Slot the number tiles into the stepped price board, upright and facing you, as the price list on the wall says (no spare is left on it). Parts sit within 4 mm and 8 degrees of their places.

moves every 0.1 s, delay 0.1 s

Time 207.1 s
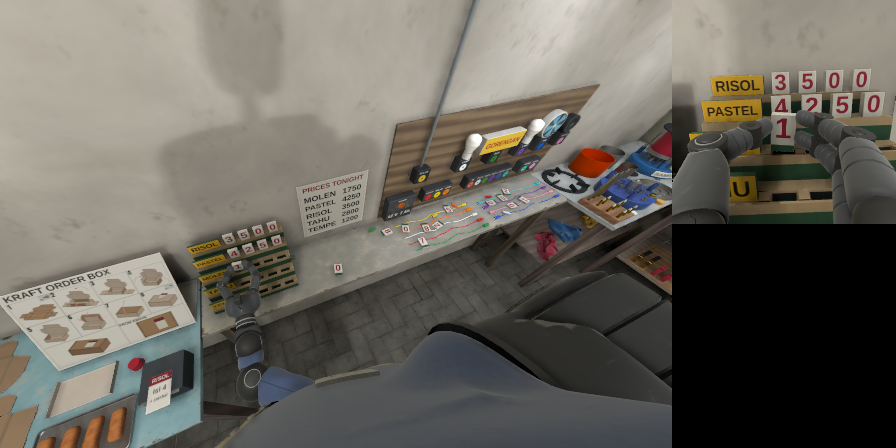C550 R408681351464489593592509537028t500474676i515524677m485525677e543693241 E479549

hold
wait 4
R499499499
hold
R499500499
hold
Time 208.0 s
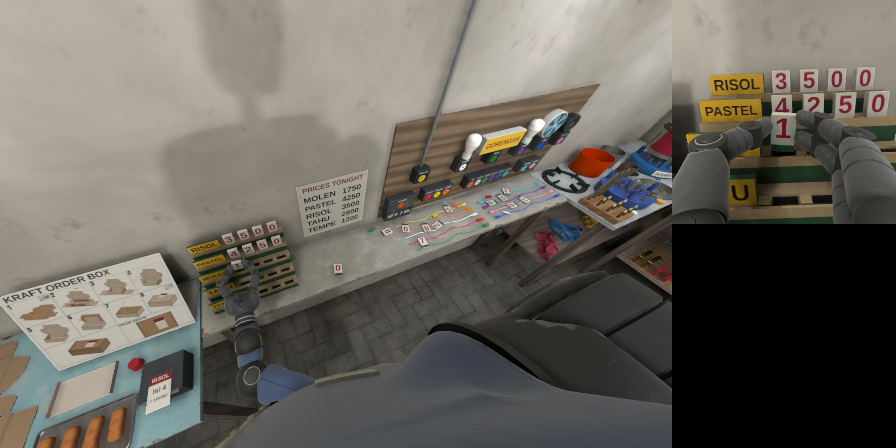C550 R407681352463490592592509538028t500474676i515524677m485525677e542693242 E479549

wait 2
R500500499
R501501500500499500500
R501502501
R501502500
R500503499
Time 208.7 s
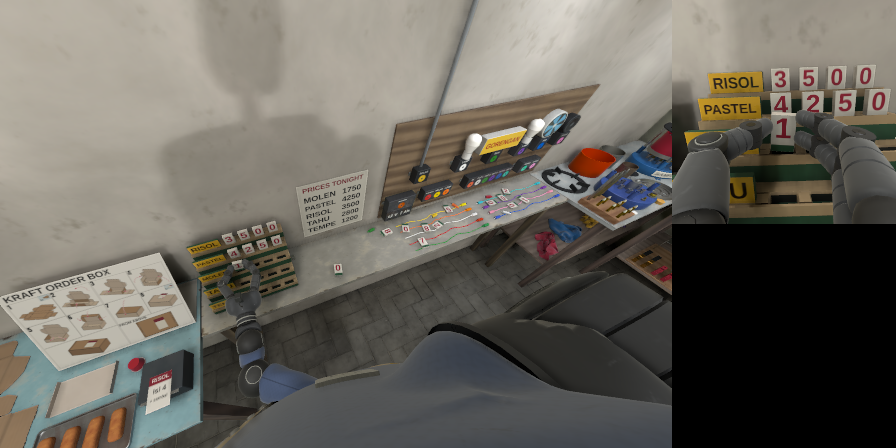C550 R408682353463490592592510538028t500474676i515524677m485525677e543693242 E479549

hold
R499501499
R499501499
R499502499
R499503499
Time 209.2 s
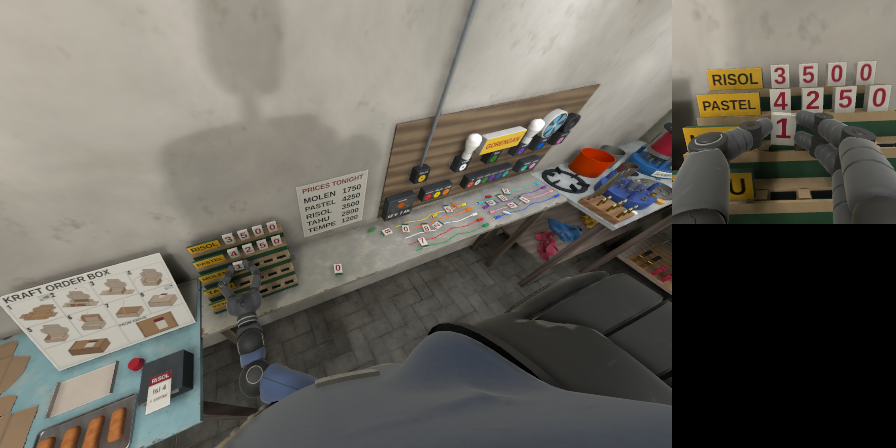C550 R408684353463490592592509538028t500474676i515524677m485525677e544693242 E479549

R499504499
R499505499
Rt500508498i500495499m500495499
R500502499t500499500i500499500m500499500
Rt500498500i500501500m500501500
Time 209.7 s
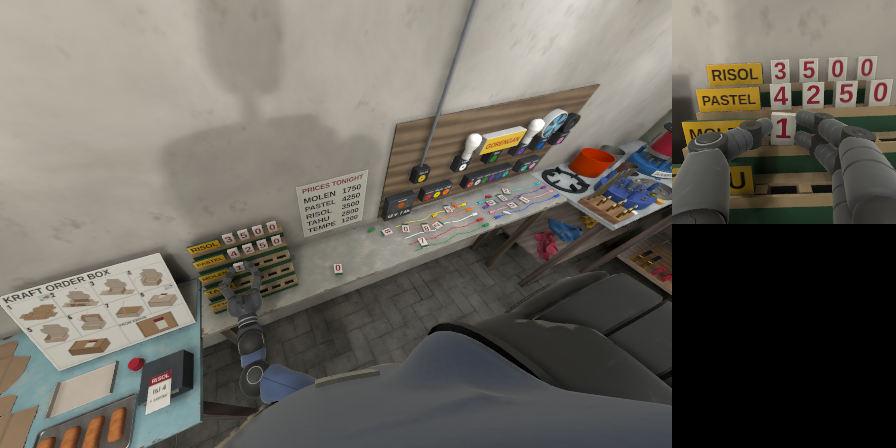C550 R407686353463490592592509538028t500474676i515524678m485525677e543693242 E479549

Rt500498500i500502500m500502500
R499499499
hold
Rt500499500m500502500
Rm500502500
